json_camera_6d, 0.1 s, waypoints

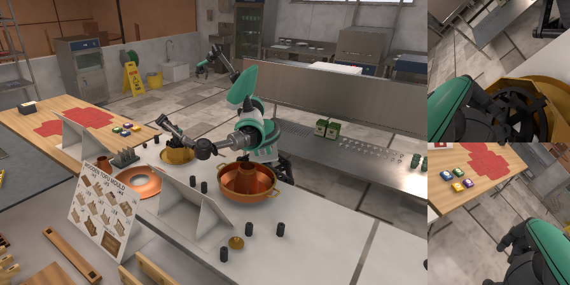R -84 -466 2015, 0 87 49, -92 -19 34, 28, tips 15 17 124, 15 77 125, 7 43 74, -10 40 66, -21 39 60. L -232 1 1827, 0 87 50, -61 39 -69, 0, tips 15 -35 125, 16 -55 126, 7 -44 65, -10 -43 58, -22 -42 52. Base. Camera 981, 0 -88 -48
{"right": {"position": [-0.084, -0.466, 2.015], "rotation": [-0.393, 0.446, -0.804, -0.919, -0.194, 0.342], "gripper": 0.028, "thumb": [0.015, 0.017, 0.124], "index": [0.015, 0.077, 0.125], "middle": [0.007, 0.043, 0.074], "ring": [-0.010, 0.040, 0.066], "little": [-0.021, 0.039, 0.060]}, "left": {"position": [-0.232, 0.001, 1.827], "rotation": [0.792, 0.300, -0.531, -0.610, 0.394, -0.687], "gripper": 0.000, "thumb": [0.015, -0.035, 0.125], "index": [0.016, -0.055, 0.126], "middle": [0.007, -0.044, 0.065], "ring": [-0.010, -0.043, 0.058], "little": [-0.022, -0.042, 0.052]}, "base": [0.000, 0.000, 0.000]}

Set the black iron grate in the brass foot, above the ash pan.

{"right": {"position": [-0.084, -0.467, 2.015], "rotation": [-0.387, 0.446, -0.807, -0.922, -0.189, 0.338], "gripper": 0.029, "thumb": [0.015, 0.017, 0.124], "index": [0.015, 0.076, 0.125], "middle": [0.007, 0.044, 0.073], "ring": [-0.010, 0.040, 0.065], "little": [-0.021, 0.039, 0.059]}, "left": {"position": [-0.233, -0.007, 1.823], "rotation": [0.798, 0.298, -0.524, -0.603, 0.397, -0.692], "gripper": 0.013, "thumb": [0.015, -0.027, 0.124], "index": [0.015, -0.069, 0.126], "middle": [0.007, -0.044, 0.071], "ring": [-0.010, -0.040, 0.065], "little": [-0.021, -0.040, 0.057]}, "base": [0.000, -0.001, 0.000]}
